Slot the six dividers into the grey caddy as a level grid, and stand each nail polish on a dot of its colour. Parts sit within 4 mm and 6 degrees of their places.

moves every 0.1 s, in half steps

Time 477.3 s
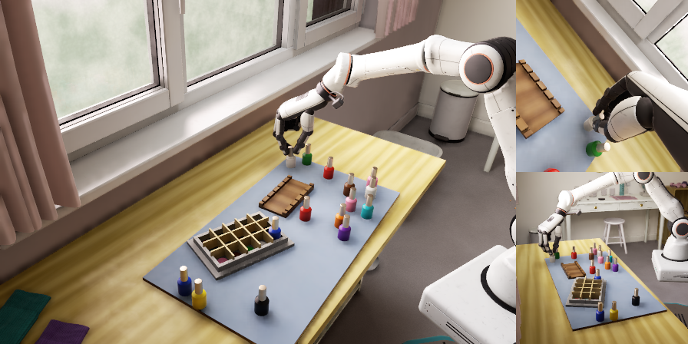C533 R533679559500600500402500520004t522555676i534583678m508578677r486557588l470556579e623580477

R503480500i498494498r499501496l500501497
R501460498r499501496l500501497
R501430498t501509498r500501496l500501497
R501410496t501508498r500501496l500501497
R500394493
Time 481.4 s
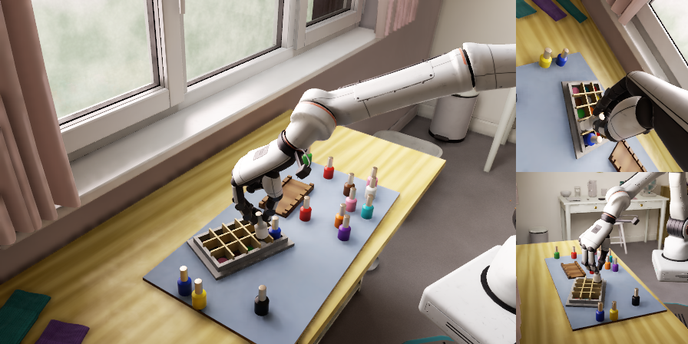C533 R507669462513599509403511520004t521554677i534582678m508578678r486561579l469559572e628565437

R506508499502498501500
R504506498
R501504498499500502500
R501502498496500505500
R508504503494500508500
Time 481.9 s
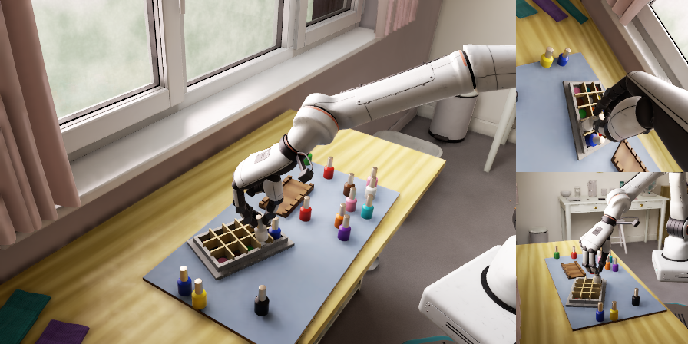C533 R507671461511599508402509519004t521554677i534582678m508577678r486561579l469559572e628565437

R510504507493500510500
R507504510493500510500
R506504509493500510500t501509497
R508508506494500508500t501511496i498492497
R508508506497500508500t501513496i498491497m500496499
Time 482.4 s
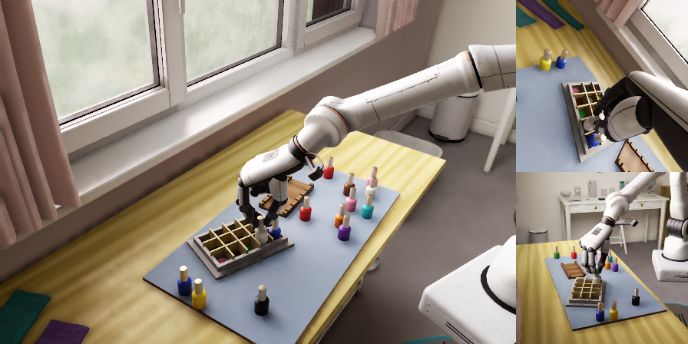C533 R508673463503600502402502519004t521555676i533582678m508578678r486561579l469559572e631564438

R506510502t501508497i499493497m501498499
R504508501499502502500t501508498
R503510500499502502500i498493498
R503508500i498493498
R504508501
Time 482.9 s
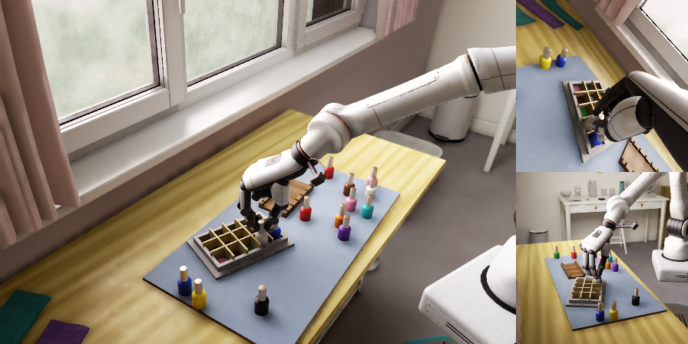C533 R508676463501600501402501519004t521554677i534582678m509578678r486561579l469559572e631564438

R503508500
R503506500499500502500
hold
Rt501509497
Rt501511496i498492497
Rt500508497i499494498
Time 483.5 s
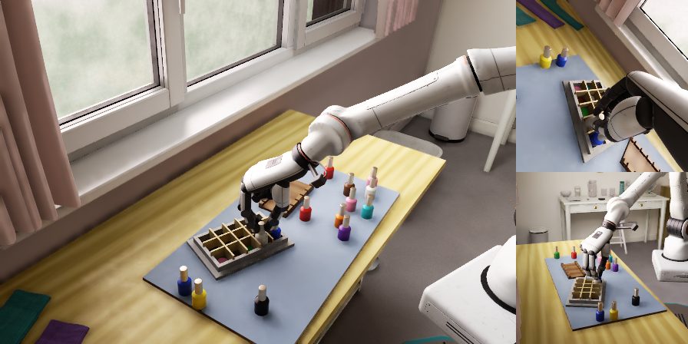C533 R509677463500600501402500519004t521555676i534582678m509578678r486561579l469559572e631564438

R502500501500502500500t500502500i500498500m500499500
R502500501500504500500t500499500i500501500m500501500
R503500500500504500500t500499500i500502500m500502500
R503500500500506500500t500498500i499502500m500503500
R502496501t500498500i500502500m500504500
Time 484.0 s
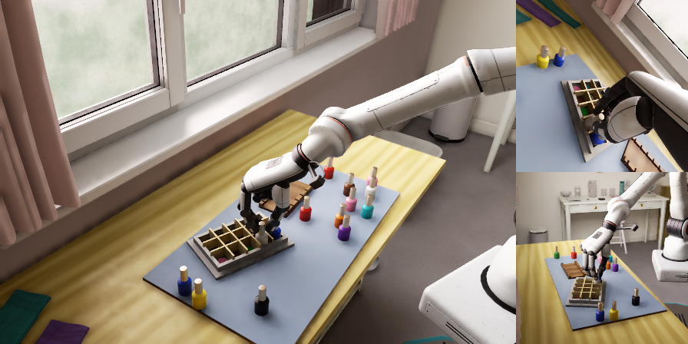C533 R509677463500600501403500523009t521552677i534584678m509580677r486561579l469559572e631564438

R500490500t500493500i500506500m500508500r500499502l500499502
R501476498t500488500i500512500m500513500r500498506l501498505
R504464505i500510500r500498504l502496506
R513456530i500504500r500498509l501498507
R523460555i500499500
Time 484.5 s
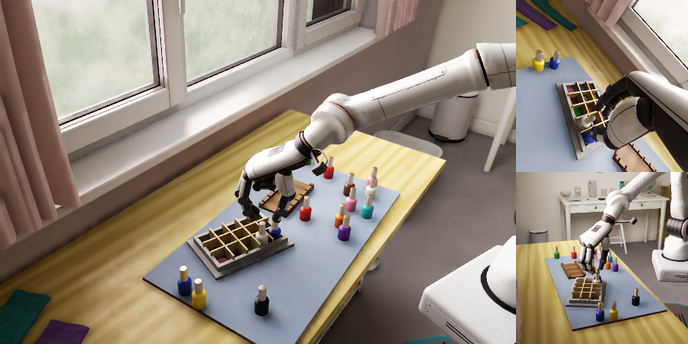C533 R510669467500600501403500523033t521540677i534595678m509593677r486558588l470556580e634563438

R531472579500498500500r500499506l500500504
R534486591r500500503
R536496598r500500503l500500503
R538498599l501500502
R537498596500498500500
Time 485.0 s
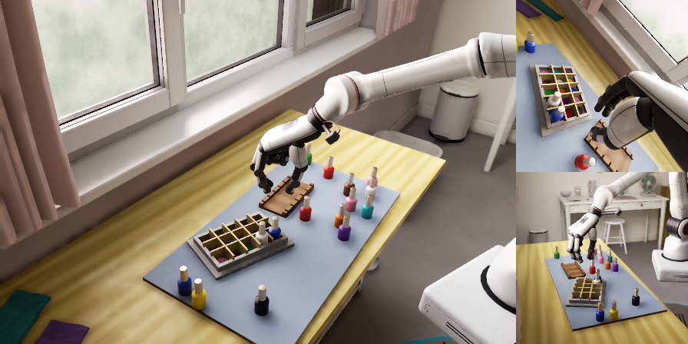C533 R519667493500600500403500522033t521539677i534594678m509593677r486558594l470556584e637563442

R536498598
R536500598
R536500598
R537498596
R539500597501498498500
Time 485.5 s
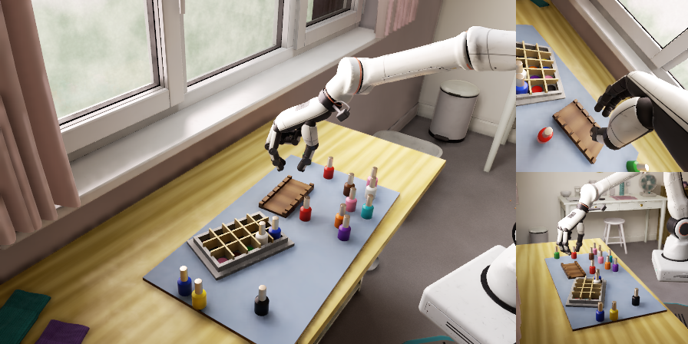C533 R529667519500600500402500521033t521539677i534594678m509593677r486558594l470556584e634565450

R537500596
R536500598
R536500598502500501500
R536502595
R537504596
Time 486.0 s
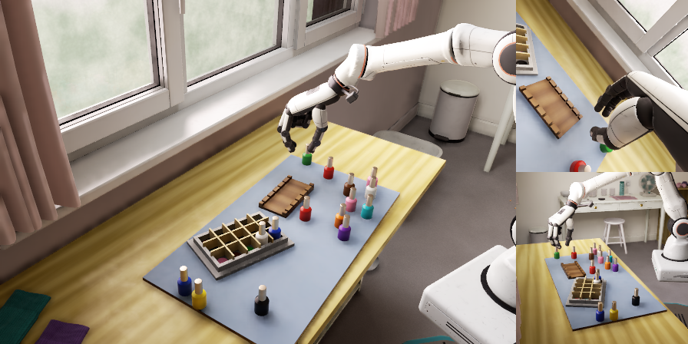C533 R539668546500600500402500520033t521539677i534594678m509593677r486558594l470556584e631570463

R535506592500498500500
R531506581
R526508565
R519508545
R512510527
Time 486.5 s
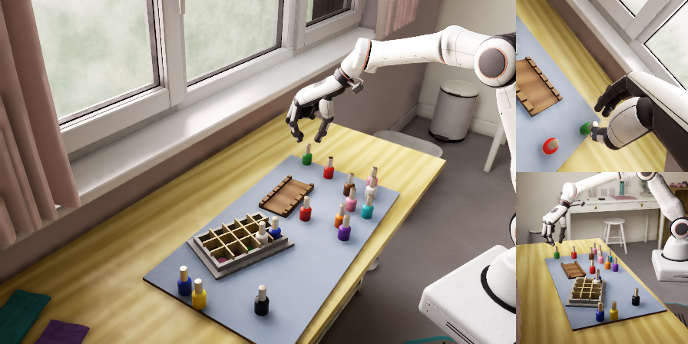C533 R545671564500600499402500519033t521539677i534594678m509593677r486558594l470556584e629576476

R506506512
hold
hold
hold
hold
hold
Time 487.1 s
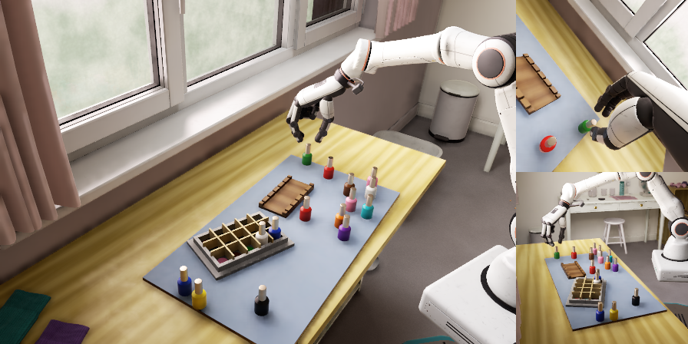C533 R546671565500600500402500519033t521539677i534594678m509593677r486558594l470556584e629577477

R501498496
hold
hold
hold
R502512501t501504500i500497500m500497500
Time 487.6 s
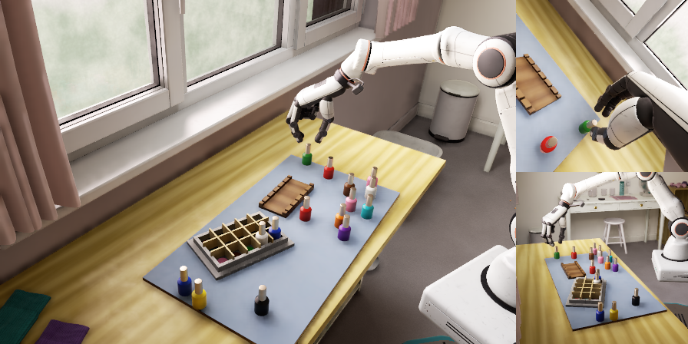C533 R546671565500600500402500519033t521539677i534594678m509593677r486558594l470556584e629577477

R502526501t501506500i500495500m500496500
R501534498i500495500m500496500
R501530498t500505500i500495500m500496500
R501520498t500505500i500495500m500496500
R503508500t500505500i500495500m500496500
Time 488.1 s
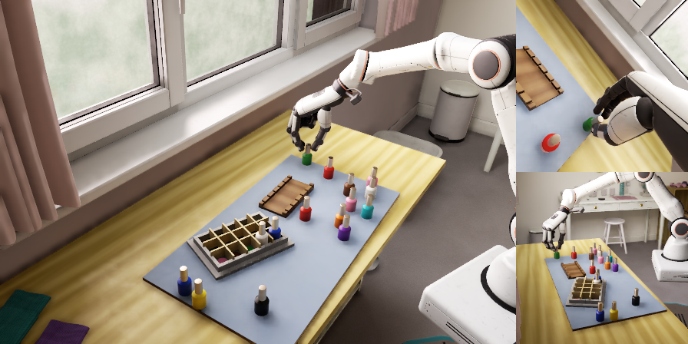C533 R546679565500600500402500519017t522548677i534586678m509587678r486558594l470556584e628579479

R501500498t500505500i500495500m500496500
Rt500505500i500495500m500496500
Rt500505500i500494500m500496500
Rt500500499i500499500m500496501
Rt500499499m500496500
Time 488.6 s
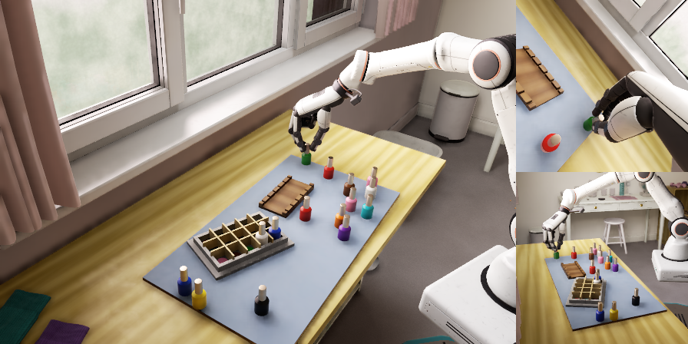C533 R546679565500600500402500519008t521551677i534581679m509581678r486558594l470556584e628579479

Rm500495500
Rt500504499i499497499m500499499
Rt501510498i499494499m500498499r500500497l500500498
Rr500500496l501500496
Rt501510497i499495498m499497498r500500496
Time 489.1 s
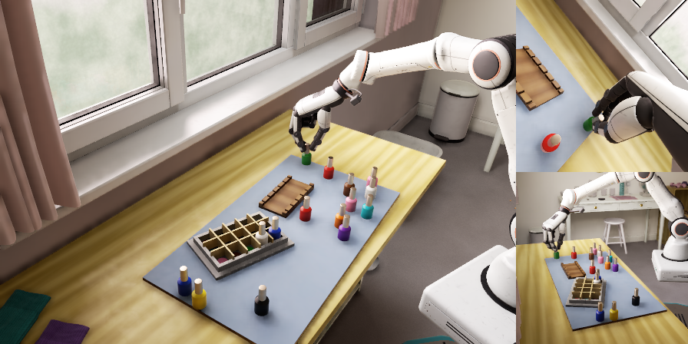C533 R545679565500600500402500519006t521553677i534580679m509579678r486557591l470556581e628579479

R503496500i499494498m499496498r500500496l501501496
R503482500r500500496l501501496
R501458498i498493498r500500496
R500428497r499501496l500501497
R499406494m500498499r499501496l500501497
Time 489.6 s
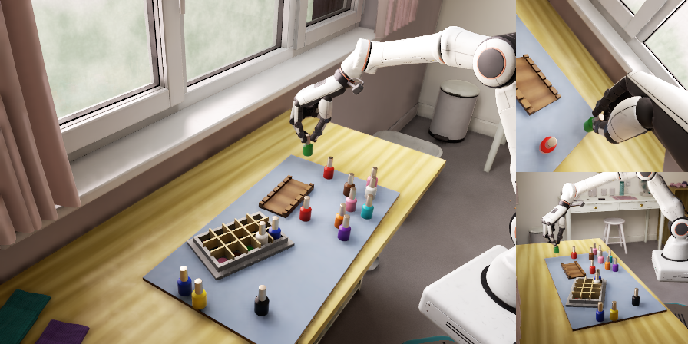C533 R545669565500600500402500519004t521553676i534580679m508578677r486558585l470557576e629577477

R499394492501500498500i498493497r500501496l500501497
R496392482t501510497i498492497r500501496l500501497
R483424452t502512497i498491497m500497499
R466460422500500497500r499502498l500501499
R458488403501500496500
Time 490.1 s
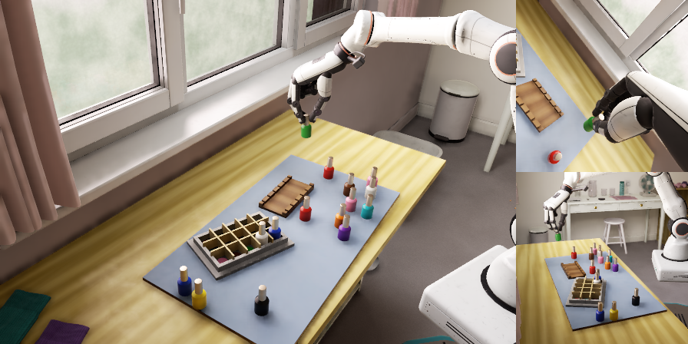C533 R540649552502600501402501520004t521554676i534581679m508578677r486559580l469559572e631571467

R457496397504500495500t502512496r499502499
R459498396
R459498396501498496500
R459498396501498496500
R457498397502500497500
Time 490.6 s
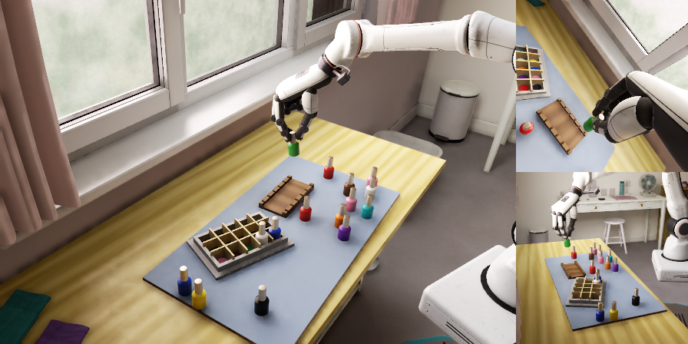C533 R528649524506600504402505519004t521554676i534581679m509578677r485560580l469559572e634565452

R457498395
R459498396501500498500
R459498399501500496500i498490496
R457496397
R457496397501500498500
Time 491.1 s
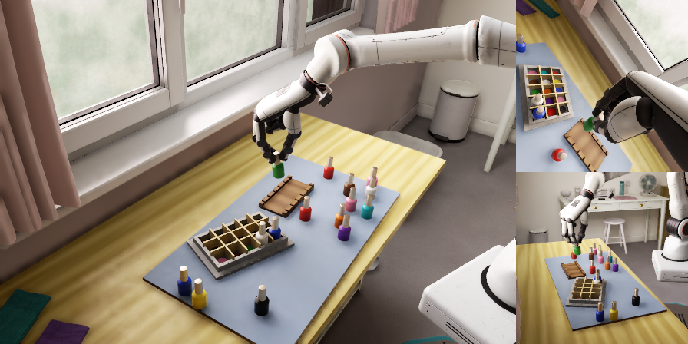C533 R516649496509599506402508520004t521554676i534580678m509578677r485560580l469559572e634563444

R459496396502498497500
R459498399
R457498397501500498500
R457498397501500498500
R459502399500500497500
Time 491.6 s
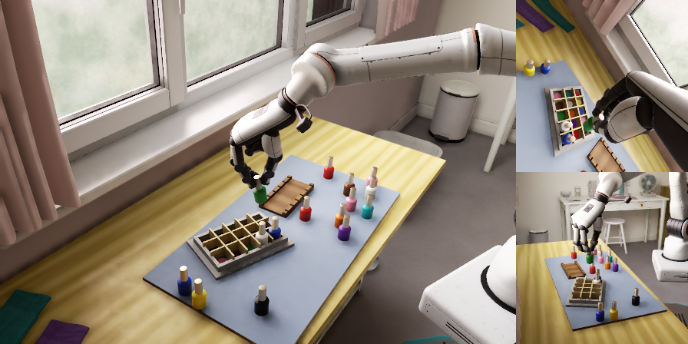C533 R504649468512599509402510520004t521554676i534580678m509578677r485560580l469559572e631564438

R467526417500500497500
R474550438
R487570465500500500500
R495574486
R501560498
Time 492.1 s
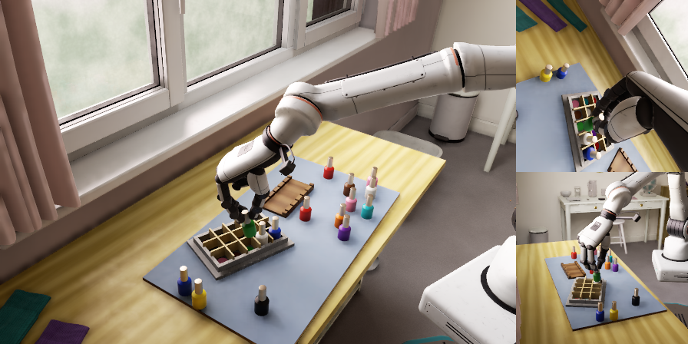C533 R499665456514599509403512520004t521554676i534580678m509578677r485560580l469559572e623566436

R503538502
R503516502
Rt502507498i498491497m500499500r500501499
Rt502508498
Rt502508498
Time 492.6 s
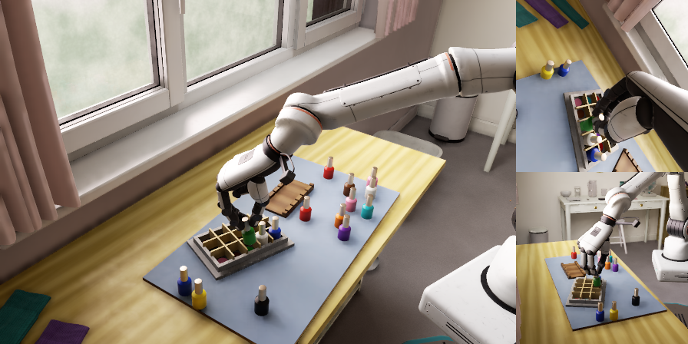C533 R499668457513599509403511520004t521553676i534580678m509578678r486561579l469559572e622567436

R503498500i498492497
hold
R503500500
R503504502
R505508504
R503506500
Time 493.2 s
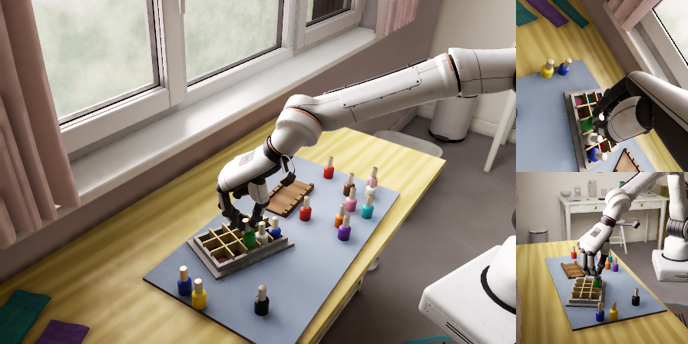C533 R499670457513599509403511520004t521553676i534580678m509578678r486561579l469559572e621567436

R500502497499500502500
R503502500495498506500
R508504506493498510500
R510506510494500511500t503510497i498491497
R508506509494502511500t503511497m500498499
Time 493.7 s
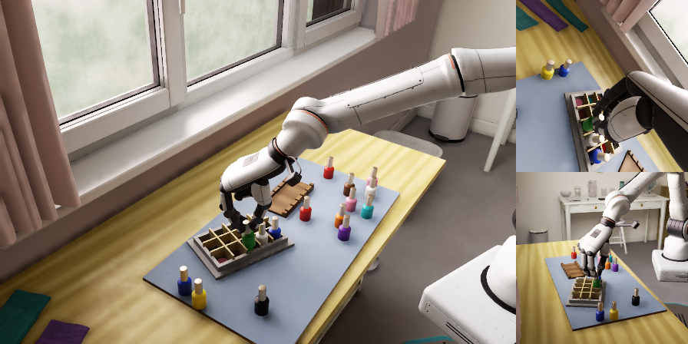C533 R499671457508600505402506519004t521553676i534580678m509578678r486561579l469559572e624566437

R507506508494500508500t503508497i498492497m500499499
R507506508495500506500
R506508505496500505500t503509497
R506508502498500503500t503509498
R504508501
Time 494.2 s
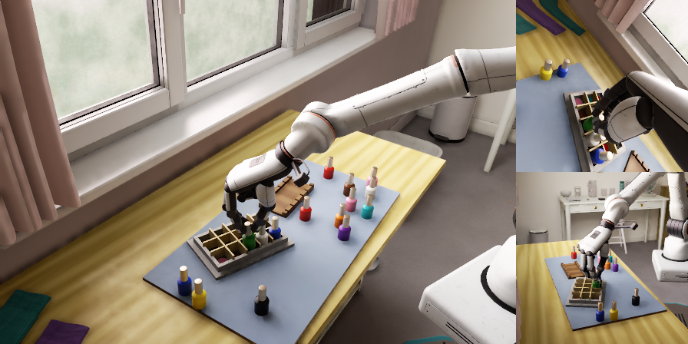C533 R500674459502600501402502519004t521553676i534580678m509578677r486561579l469559572e626565438

R503510500499500502500
R503510500
R504510498
R503506500
R503502500
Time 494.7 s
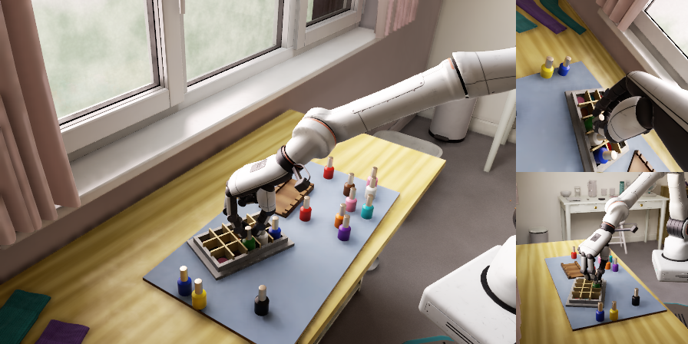C533 R500676458501600501402501519004t521553676i534580678m509578677r486561579l469559572e625566438

Rt503510497i497491497
Rt503511497
Rt503513496i497490497m500498500
Rt502507498i499494498m500499500
R503502500500498500500t500501500i500499500m500500499
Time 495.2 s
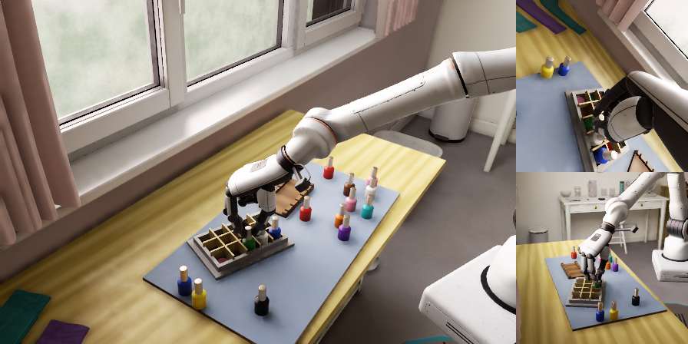C533 R501676458501600501402501519004t521553676i534580678m509578678r486561579l469559572e625566438

R503502500500494500500t500499500i500501500m500501500
R503502500500494500500t500498500i500502500m500502500
R502500501500496500500t500498499i500502499m500503500
R502496501t500498500i500502500m500504500
R503486500t501492500i500508500m500509501r500499502l500499502
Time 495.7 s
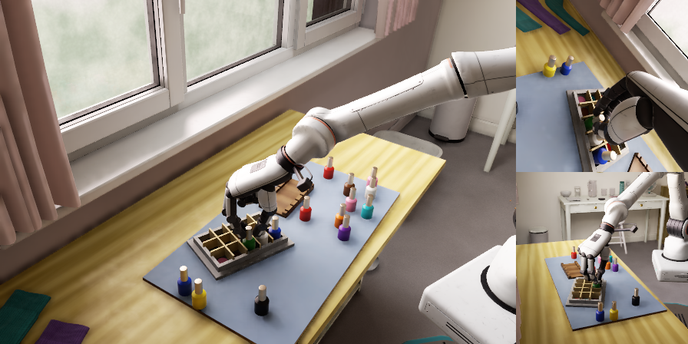C533 R501677459501600501401501515010t520550676i534583678m508581677r486561579l469559572e625566438

R503472500t501489500i500511500m500512501r500497509l500499505
R511460508499498502500r500499507l500498504
R531456526500496500500r500499504l501498507
R551460546500494500500m500502500r500497505
R568476559500494500500r500497505l500500504
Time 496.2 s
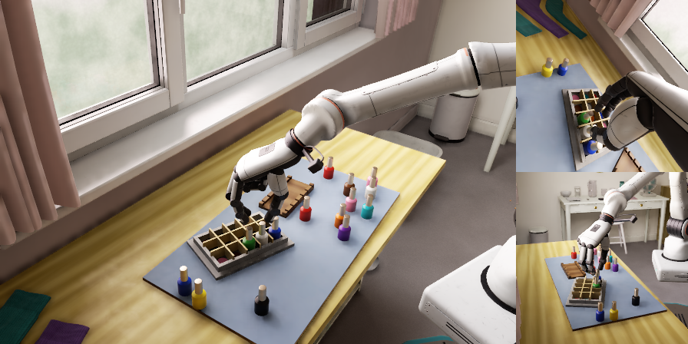C533 R506668464501600501401500513033t521539676i534594678m509593678r486558588l469556581e632563438

R576490568498492499500l501500502
R578496569498492499500r500501502l501500502
R578500572500492500500r500501502
R580500570500492500500r500501502l500499502
R580500570500492497500
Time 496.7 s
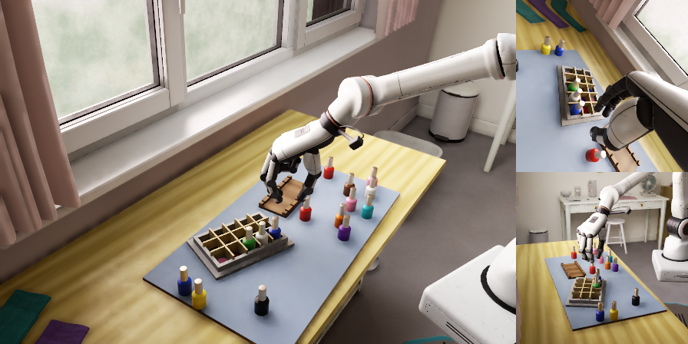C533 R527666482499600501400499505033t521539676i534594678m509594678r486557593l470556584e644561438

R580500570500492497500
R580502570500492497500l501500500
R578502572500492497500
R578504572500490497500
R578504572500490497500
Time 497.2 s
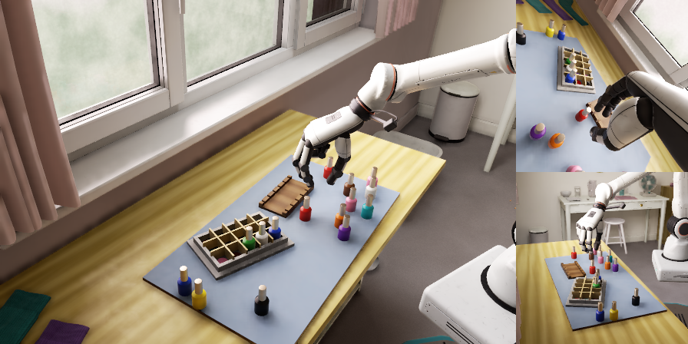C533 R548667501499600500400499497033t521539676i534594678m509594678r486557594l470556584e648561439

R578504572500492497500
R580506570500492497500
R573510566501492496500
R564510558501494496500
R549512545500496497500
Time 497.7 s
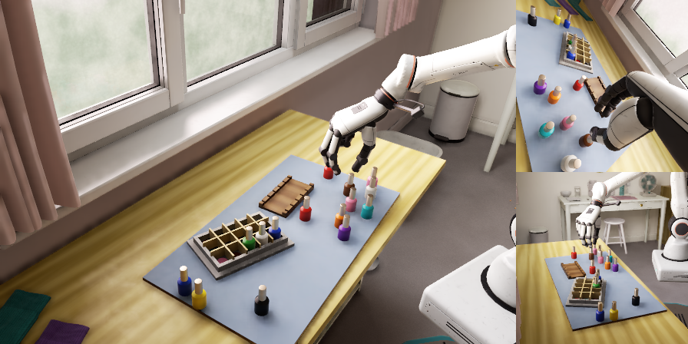C533 R567669519499600500401499490033t521539676i534594678m509594678r486557594l470556584e647562445

R534512531
R521512516500498497500
hold
hold
hold
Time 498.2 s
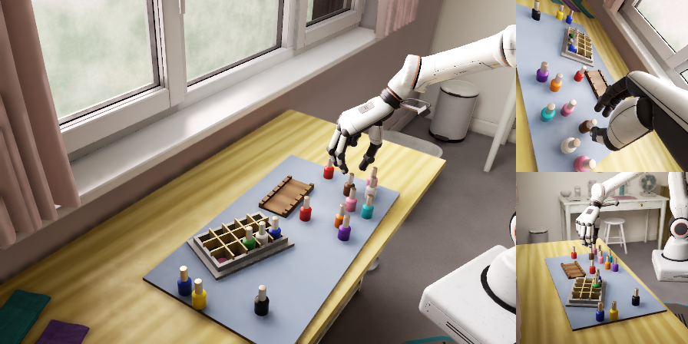C533 R572671524500600500401500488033t521539676i534594678m509594678r486557594l470556584e646562449

R500514500t500504500i500495500m500495500
R500528500501500498500
R500534500i500495500m500495500
R503530500t500503501i500495500m500495500
R503522500502500501500i500495500m500495500
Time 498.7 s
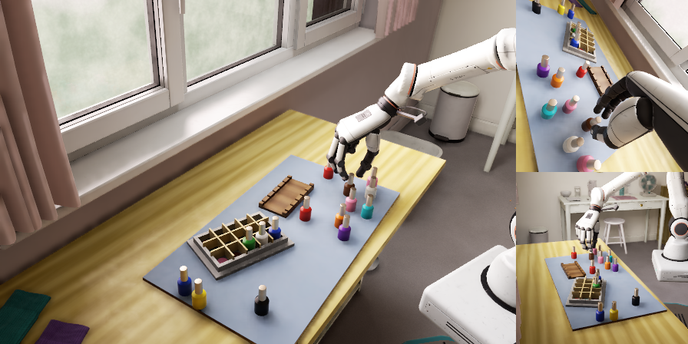C533 R572677524501600500401501488023t521543676i534587678m508587678r486557594l470556584e645563451

R501510498t500504500i500494500m500495500
R501502498t500506500i500494500m500495500
Rt500506500i500494500m500495500
Rt500505500i500494500m500495500
Rt500501500m500495500
